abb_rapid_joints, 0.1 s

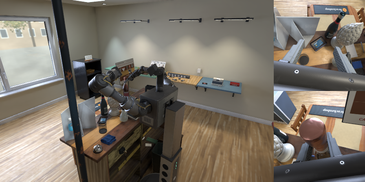R joints 111 44 -113 71 -33 16 -81, 776 -333 320, 67 43 -61, 54 -84 0, 32. L joints 148 43 -104 128 -72 5 -12, 507 231 460, 70 -14 -70, -18 -98 0, 70. Torso joints 908. Base. Camera -594 1109 1001, 58 -72 -38, -78 -63 0
T_ROB_R: MoveAbsJ [111.5,44.1,-112.8,71.4,-32.6,16.3,-81.0], vmax, fine, tool0;
T_ROB_R: g_MoveTo 32.0;
T_ROB_L: MoveAbsJ [148.3,42.8,-104.1,128.4,-72.3,4.8,-11.9], vmax, fine, tool0;
T_ROB_L: g_MoveTo 70.0;
Set_torso [908.4];
Set_base [0.0,0.0,0.0];

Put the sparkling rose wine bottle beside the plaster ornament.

T_ROB_R: MoveAbsJ [110.2,39.3,-111.4,69.2,-31.1,22.3,-84.4], vmax, fine, tool0;
T_ROB_R: g_MoveTo 0.0;
T_ROB_L: MoveAbsJ [148.5,43.2,-104.0,128.9,-72.3,4.9,-11.7], vmax, fine, tool0;
Set_base [-0.1,0.0,0.0];
